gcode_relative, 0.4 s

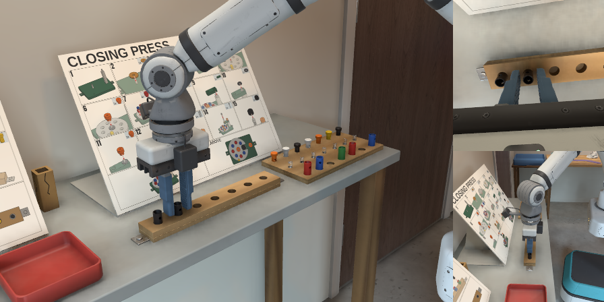R 419 522 30, 0 1 -100, 19 -98 -1, 24. Camera -276 777 424, 83 -42 -38, -46 -89 -3

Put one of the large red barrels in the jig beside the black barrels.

G91 G1 X4.0 Y-43.8 Z34.9 A0.0 B-0.1 C-1.4 S24.1
